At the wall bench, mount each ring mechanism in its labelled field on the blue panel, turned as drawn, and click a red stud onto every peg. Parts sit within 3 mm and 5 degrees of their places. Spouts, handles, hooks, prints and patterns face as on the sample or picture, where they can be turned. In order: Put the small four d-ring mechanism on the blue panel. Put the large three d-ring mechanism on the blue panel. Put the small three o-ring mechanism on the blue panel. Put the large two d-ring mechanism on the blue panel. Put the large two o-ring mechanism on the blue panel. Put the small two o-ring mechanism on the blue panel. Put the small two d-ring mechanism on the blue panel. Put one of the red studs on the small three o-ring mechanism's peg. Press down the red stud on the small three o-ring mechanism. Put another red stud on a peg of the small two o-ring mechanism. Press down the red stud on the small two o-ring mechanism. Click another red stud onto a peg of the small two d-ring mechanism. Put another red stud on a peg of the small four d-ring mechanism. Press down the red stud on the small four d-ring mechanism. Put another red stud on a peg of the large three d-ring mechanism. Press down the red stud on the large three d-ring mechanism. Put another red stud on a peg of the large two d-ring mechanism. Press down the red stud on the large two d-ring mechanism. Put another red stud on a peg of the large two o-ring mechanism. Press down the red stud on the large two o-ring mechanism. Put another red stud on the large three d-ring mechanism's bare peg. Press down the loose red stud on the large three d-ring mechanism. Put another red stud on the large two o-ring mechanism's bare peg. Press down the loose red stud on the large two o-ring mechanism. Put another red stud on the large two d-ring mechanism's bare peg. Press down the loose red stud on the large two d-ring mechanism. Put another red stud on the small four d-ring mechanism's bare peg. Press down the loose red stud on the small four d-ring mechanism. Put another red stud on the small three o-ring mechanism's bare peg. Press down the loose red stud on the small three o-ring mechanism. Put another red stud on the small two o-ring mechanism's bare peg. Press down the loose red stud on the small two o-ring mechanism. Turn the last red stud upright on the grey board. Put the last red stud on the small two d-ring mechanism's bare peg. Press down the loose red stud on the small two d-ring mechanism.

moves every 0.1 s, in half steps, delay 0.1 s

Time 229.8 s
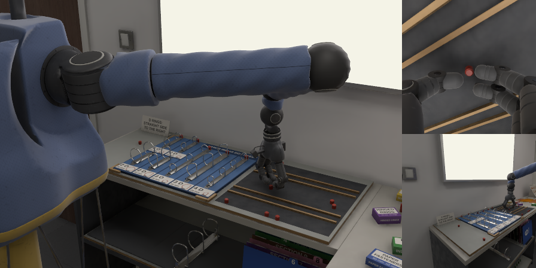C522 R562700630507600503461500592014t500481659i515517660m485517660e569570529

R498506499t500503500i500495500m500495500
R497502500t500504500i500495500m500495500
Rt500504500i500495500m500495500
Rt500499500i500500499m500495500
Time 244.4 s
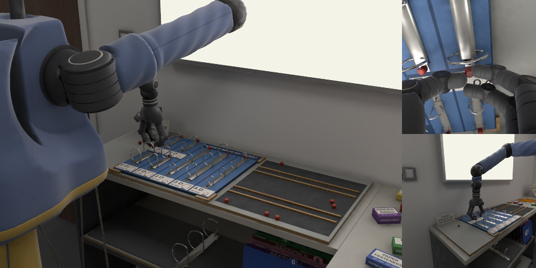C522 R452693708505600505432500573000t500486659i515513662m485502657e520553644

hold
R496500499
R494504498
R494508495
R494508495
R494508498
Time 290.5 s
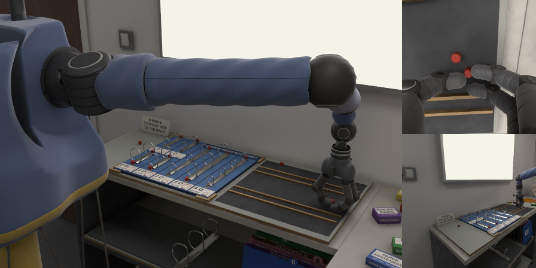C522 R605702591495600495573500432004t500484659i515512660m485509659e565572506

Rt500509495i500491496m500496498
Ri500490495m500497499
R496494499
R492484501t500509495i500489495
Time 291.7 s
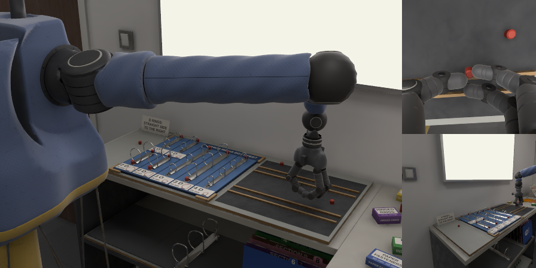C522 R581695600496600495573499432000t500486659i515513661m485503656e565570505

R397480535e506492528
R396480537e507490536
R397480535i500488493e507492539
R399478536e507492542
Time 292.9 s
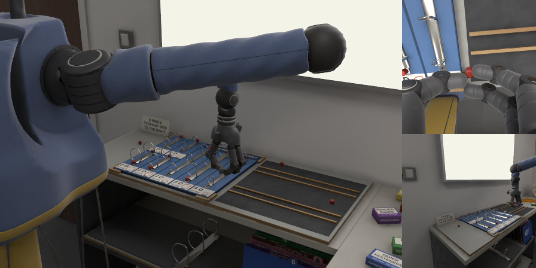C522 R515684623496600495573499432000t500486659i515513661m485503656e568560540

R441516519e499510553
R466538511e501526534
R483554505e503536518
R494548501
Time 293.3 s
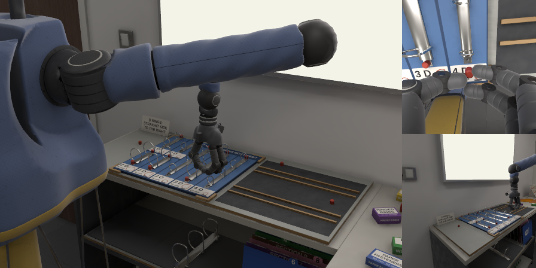C522 R502687627496600495573499432000t500486659i515513661m485503656e568561554

R497532500
R497514497
hold
hold
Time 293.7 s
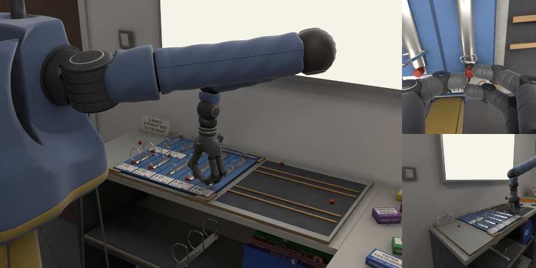C522 R502696628495600495573500432000t500486659i515513661m485503656e568566556

Rt500508496i500487493
hold
hold
hold
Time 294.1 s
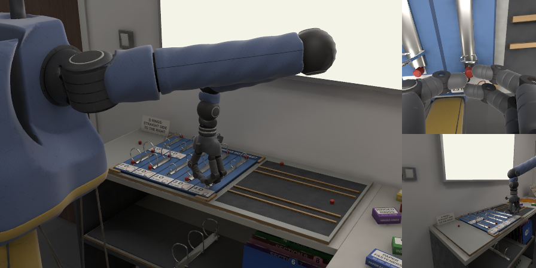C522 R502696628495600495573500432000t500486659i515513661m485503656e568566556

R498498499
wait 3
R497498500
R499500502
R499502502
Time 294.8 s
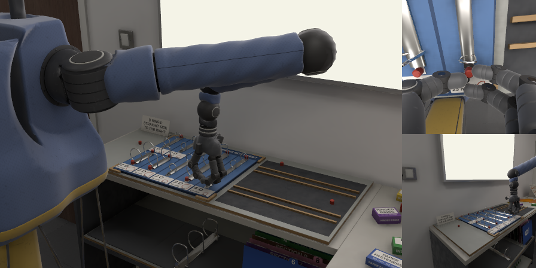C522 R502696627495600495573500432000t500486659i515513661m485503656e568566556

R497504500
R496506499
R497508500
R497508500
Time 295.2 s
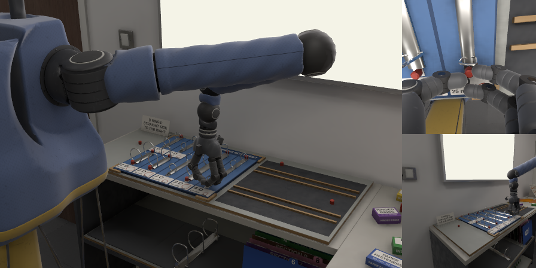C522 R502697628495600495573500432000t500486659i515513661m485503656e568567556

R497504500
hold
hold
Rt500504498i500493497
R498494499t500500501i500499500
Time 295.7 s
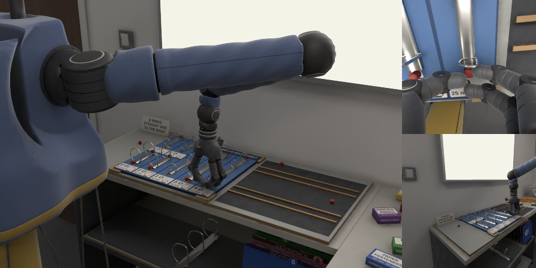C522 R502699628495600495573500432000t500486659i515513661m485503656e568568557

R498488499t500498500i500502500m500502500
R497482500t500497499i500503500m500503500
R487484503t500495499i500505500m500507501
R479488504i500504499m500511502
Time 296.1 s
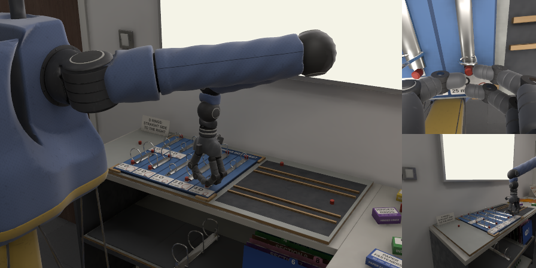C522 R502696628495600495573500432004t500483659i515515661m485505656e568567556

R475494506m500511503
R475500506
R482506503e500504510
R492508501m500502501e500502503
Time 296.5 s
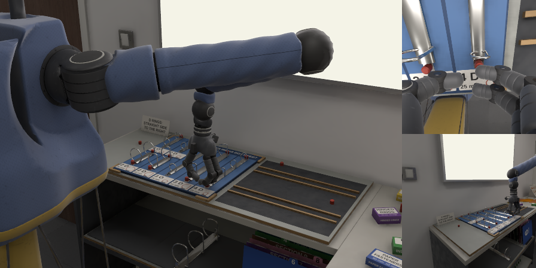C522 R497696629495600495573500432015t500480659i515518660m485516659e568567560

R497508497
R497512497
R497514497
R496516499
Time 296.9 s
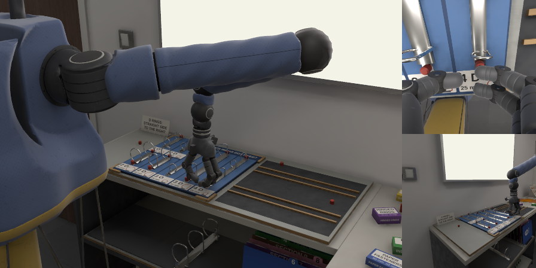C522 R497697629496600495573500432015t500480659i515517657m485517660e568567562

R496518499i500502505
R496520499
R496522499i500503508
R496524499i500503509
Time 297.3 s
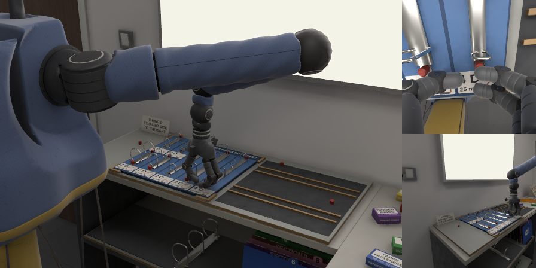C522 R497698628497600496573499431015t500480659i515517654m485517660e568568562

Ri500504511
Ri500505512
Ri500506513
Ri500507514
R492520501t500497499i500512514m500504500
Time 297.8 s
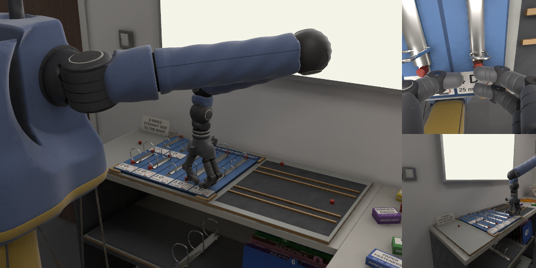C522 R498698628498600496573499431014t500480659i515515655m485517660e568568563

R493508502t500497500i500514515
R496492502i500514514
R504474498t500499500i500514512
R518460494i500514508
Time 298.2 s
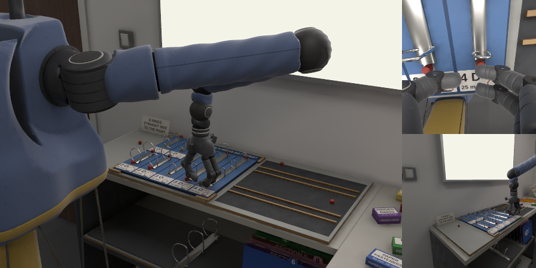C522 R497696629497600496573499432020t500477659i515519664m485521660e567567563

R543456485e506476433
R566462479i500496494e506478413
R584478475i500492491e504494408
R594494473i500492492e503508410
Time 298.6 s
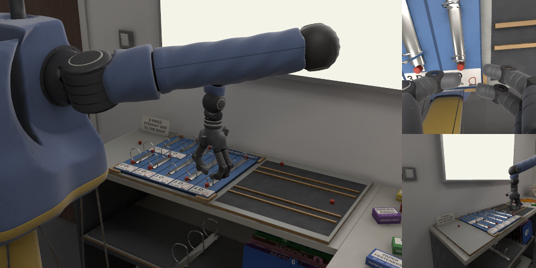C522 R509688626495600496573501432025t500477658i515527666m485521660e568562549

R599502472e500512418
R598506474e498514426
R598508474e498514429
R598508471e496512435
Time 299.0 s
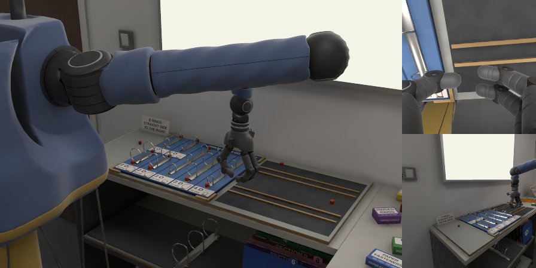C522 R531689620494600495573501432022t500477659i515522660m485521660e569564531

R596506470e494512447
R597506473e495512452
R598506474e495510458
R598508474e495510468
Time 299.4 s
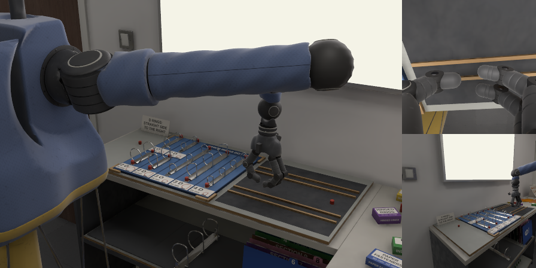C522 R553691614494600495573501432022t500477659i515522660m485521660e567566519

R597508473e496508476
R597506473
R598504471
R598506471
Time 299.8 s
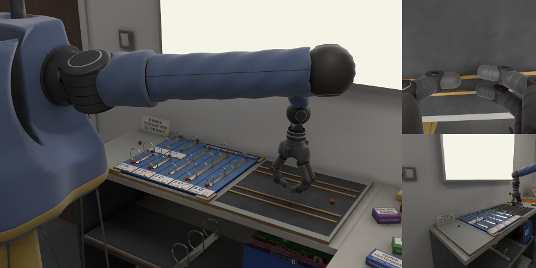C522 R575693607494600495573501432022t500477659i515522660m485521660e566568512

R595506474e500504500
R590506478e502502507
R578504480e502502510
R562506481
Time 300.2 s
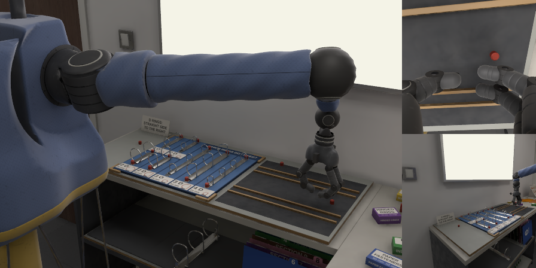C522 R596695602494600495573501432022t500477659i515522660m485521660e566569511

R544506487
R528502491
R511500496
hold
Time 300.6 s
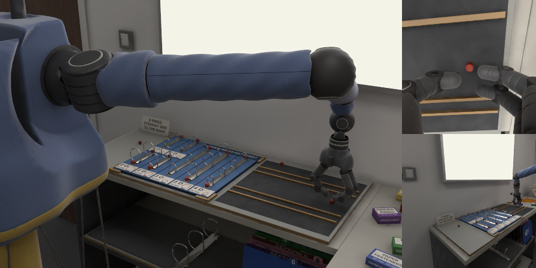C522 R606697599495600495573500432022t500477659i515522660m485521660e567569512

hold
hold
hold
R497506500t500504500i500495500m500495500
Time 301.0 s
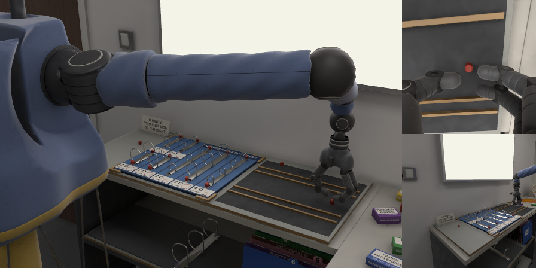C522 R606697599495600495573500432022t500477659i515522660m485521660e567569512

R497514500
R497516500i500495500m500495500
R498512499t500503500i500495500m500495500
R498508499t500503500i500495500m500495500
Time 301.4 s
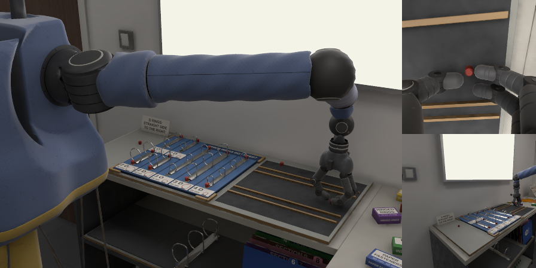C522 R606700599495600495573500432013t500480659i515517660m485516660e567570513

R496504499t500504500i500495500m500495500
R496502499t500504500i500495500m500495500
Rt500504500i500495500m500495500
R498498499t500500499i500499499m500500499
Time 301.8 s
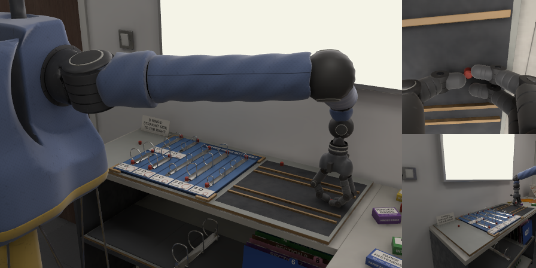C522 R605702599495600495573500432005t500484659i515512661m485510660e567571513

Rt500503497i500496497m500499498
Rt500506496i500494496m500497498
Rt500509495i500492496m500495497
Rt500508496
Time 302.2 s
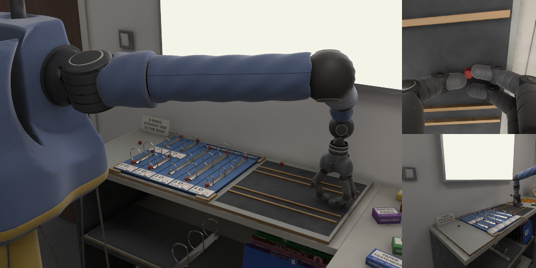C522 R606702599495600495573500432003t500484658i515512660m485508658e567571513

Rt500509496i500490496m500496499
R494496501i500489495
R485488506
R471478510i500488494
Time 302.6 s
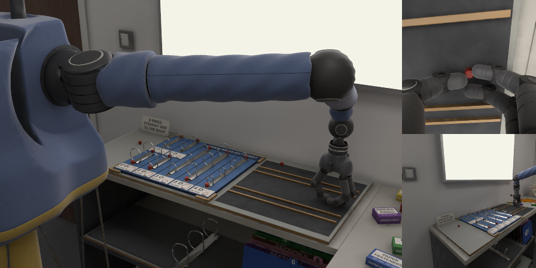C522 R605702599495600495573500432000t500486659i515513661m485503657e567571513

R447474519
R425474527t500509495i500487493m500499500e500490500
R408474534e501488508
R402476539e502492517
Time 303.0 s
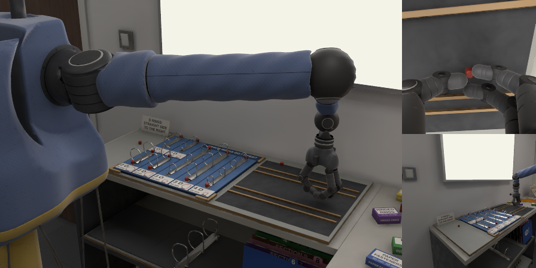C522 R593697604496600495573500432000t500486659i515514662m485502657e567569512

R400482538e503496518
R400480538e504496527
R399480536e505492529
R400482538e505492532
